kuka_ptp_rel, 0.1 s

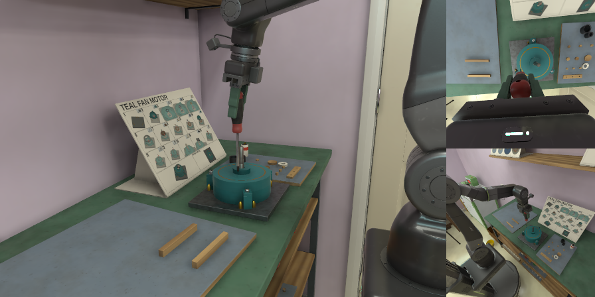R joints 6 14 90 0 65 -5, 485 -110 259, 19 -2 -98, -2 -100 1, 33. Torso joints 454. Base. Camera 187 648 403, 39 -88 -28, -92 -40 -3

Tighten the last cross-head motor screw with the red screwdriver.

PTP_REL {A1 1.90, A2 2.48, A3 -3.59, A4 2.73, A5 2.50, A6 -14.48}
GRIP(23.0)
